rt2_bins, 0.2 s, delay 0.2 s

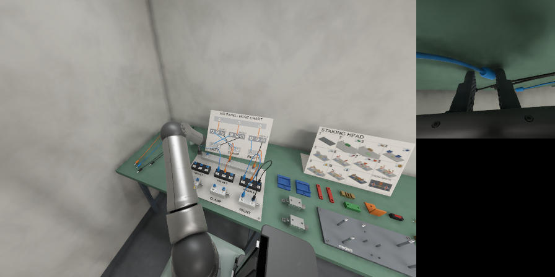R 408 -663 17, 54 -54 -64, 71 71 0, 25. Base. Head -67 39. Camera -33 71 729, 31 -71 -63, -92 -40 0

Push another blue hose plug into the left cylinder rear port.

0 128 128 128 128 128 128 254 128 128 128 128 128
